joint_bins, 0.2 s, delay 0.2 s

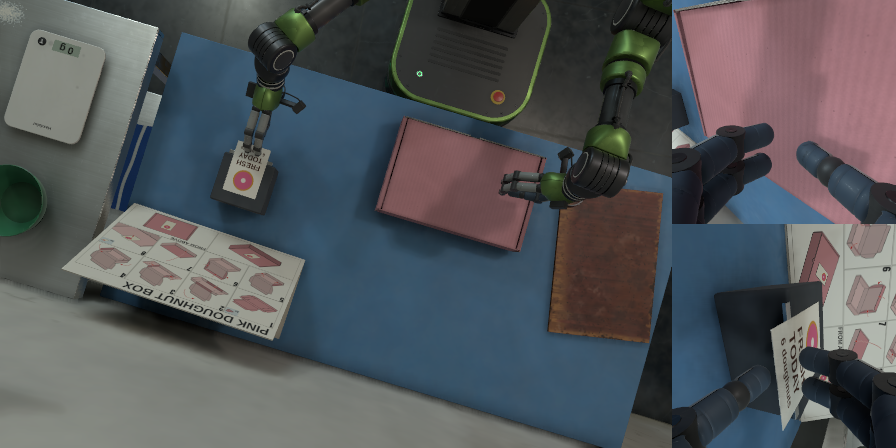R joints 35 7 86 15 -72 -36, 610 -470 79, 91 -1 -41, 41 -1 91, 20, tips 0 -18 146, 12 19 146, -12 19 146. L joints -6 9 101 -1 -99 -84, 548 88 118, 14 -64 -76, 11 77 -63, 16, tips 0 17 146, 12 -16 146, -12 -15 146. Torso joints 679. Base. Camera 768 -239 1377, -3 -1 -100, -29 96 0

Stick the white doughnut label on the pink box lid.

128 128 128 128 128 128 13 128 130 128 128 126 128 128 126 128 128 128 128 128 128 128 32 128 128 128 128 128 128 128 128 128 128 128 128 128
